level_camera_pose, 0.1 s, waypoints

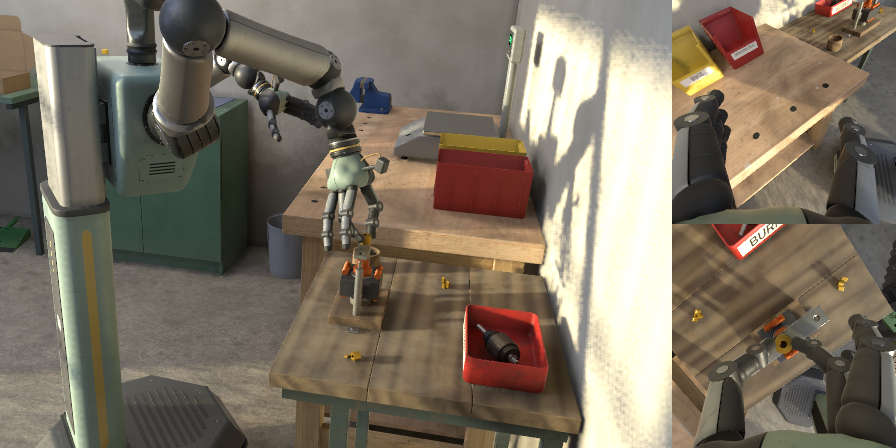R 79 458 1142, 28 92 -27, -67 -2 -74, 15, tips 0 -18 144, 23 78 145, 0 15 146, -23 78 145. L -81 416 1794, 67 48 -56, -72 25 -65, 126, tips 0 76 145, 23 -74 147, 0 -74 147, -23 -74 147. Camera 621, 2 36 93, 100 -5 0
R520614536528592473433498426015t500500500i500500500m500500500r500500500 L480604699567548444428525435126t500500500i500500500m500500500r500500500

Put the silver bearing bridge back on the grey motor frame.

R520617536528592473432499427001t500514494m500478489 L480604698
